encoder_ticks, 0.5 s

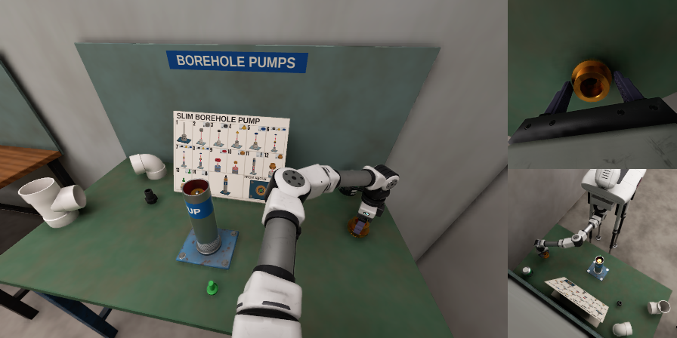R joints 1 94 105 68 81 78 -128, 767 -353 45, 1 0 -100, 87 -50 0, 77. Torso joints 687. Base. Head 5 36. Camera 257 8 647, 80 7 -59, 9 -100 0
2058,3119,3238,2826,2968,2935,594,77,687,0,0,2048,2106,2459

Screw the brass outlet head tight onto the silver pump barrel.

2055,3126,3234,2830,2965,2941,592,47,687,0,0,2048,2105,2459
